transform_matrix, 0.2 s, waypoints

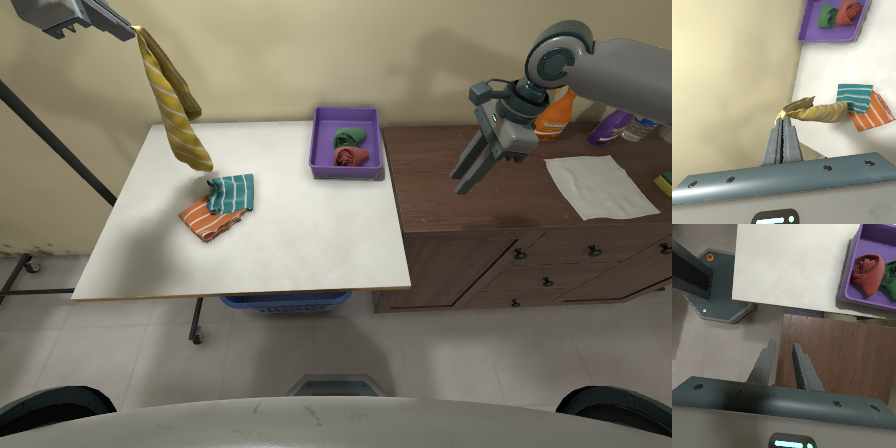R 545 -259 982, -1 18 -98, 100 2 -1, 32. L 643 340 1229, 67 0 -74, -69 -35 -63, 2. Base. Head 0 56. Camera 126 0 1446, 56 0 -83, 0 -100 0
right matrix: -0.018 1.000 -0.009 0.545 0.983 0.019 0.183 -0.259 0.183 -0.005 -0.983 0.982; gripper: 0.032
left matrix: 0.262 -0.693 0.672 0.643 -0.936 -0.351 0.003 0.340 0.234 -0.630 -0.741 1.229; gripper: 0.002
base: 0.000 0.000 0.000
head: 0.000 0.977

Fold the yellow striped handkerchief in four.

right matrix: -0.011 1.000 0.001 0.549 0.954 0.011 0.301 -0.232 0.301 0.004 -0.954 0.990
left matrix: 0.207 -0.693 0.691 0.631 -0.958 -0.287 -0.001 0.306 0.199 -0.661 -0.723 1.233; gripper: 0.003
head: 0.003 0.975
